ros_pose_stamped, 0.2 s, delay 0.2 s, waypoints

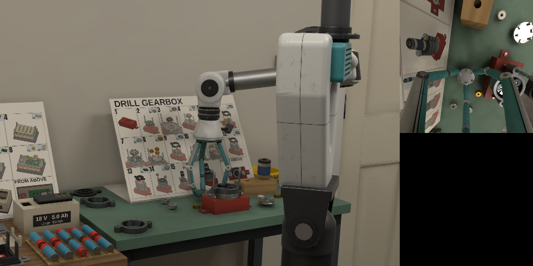R 351 -464 28, 0 0 -100, -51 86 0, 41, tips 0 -27 199, 22 13 199, -24 14 199. Base. Camera -153 1188 500, 30 -94 -18, -95 -31 4
pose: {position: {x: 0.3510, y: -0.4639, z: 0.0280}, orientation: {x: -0.266, y: 0.964, z: 0.001, w: 0.002}}
gripper: {position: 0.0414}
thumb: {thumb_x: 0.0000, thumb_y: -0.0274, thumb_z: 0.1987}
index: {index_x: 0.0225, index_y: 0.0129, index_z: 0.1991}
middle: {middle_x: -0.0244, middle_y: 0.0136, middle_z: 0.1990}
base: {forward: 0.0000, left: 0.0000, turn_left: 0.000}

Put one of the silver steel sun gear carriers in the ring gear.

pose: {position: {x: 0.3434, y: -0.4557, z: 0.0746}, orientation: {x: -0.220, y: 0.976, z: 0.002, w: 0.002}}
gripper: {position: 0.0268}
thumb: {thumb_x: 0.0000, thumb_y: -0.0214, thumb_z: 0.1973}
index: {index_x: 0.0135, index_y: 0.0084, index_z: 0.1964}
middle: {middle_x: -0.0150, middle_y: 0.0084, middle_z: 0.1965}
base: {forward: 0.0001, left: -0.0004, turn_left: 0.000}
